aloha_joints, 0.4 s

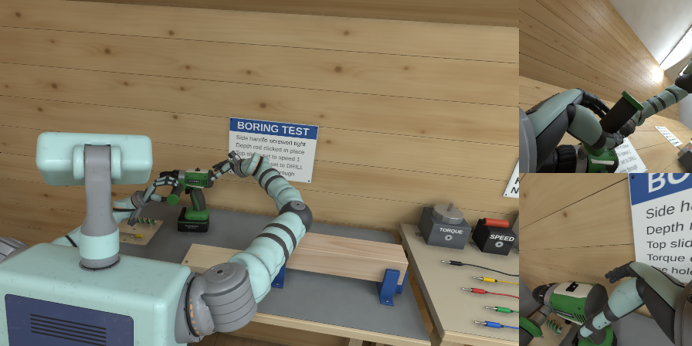R joints 96 48 -67 63 -67 42 -160, 702 -31 244, -14 84 -53, 99 16 0, 81, tips 12 -11 103, 18 88 105, 3 89 105. L joints 49 36 -23 83 -29 58 64, 576 68 221, 20 -98 -8, -1 8 -100, 40, tips 12 -13 104, 18 -66 105, 3 -66 105. Torso joints 170. Base. Camera -345 -344 776, 89 12 -43, 16 -99 5
[0.857, 0.620, -0.396, 1.450, -0.502, 1.004, 1.112, 0.50, 0.012, -0.013, 0.104, 0.018, -0.066, 0.105, 0.003, -0.066, 0.105, 1.668, 0.829, -1.173, 1.106, -1.168, 0.736, -2.788, 1.00, 0.012, -0.011, 0.103, 0.018, 0.088, 0.105, 0.003, 0.089, 0.105, 0.170, 0.000, 0.000, 0.000]

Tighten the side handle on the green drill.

[0.856, 0.620, -0.396, 1.450, -0.502, 1.004, 1.112, 0.50, 0.013, -0.013, 0.105, 0.018, -0.065, 0.106, 0.003, -0.066, 0.105, 1.661, 0.779, -1.206, 1.131, -1.204, 0.648, -2.700, 0.86, 0.013, 0.002, 0.106, 0.018, 0.078, 0.107, 0.003, 0.083, 0.105, 0.170, 0.000, 0.000, 0.000]
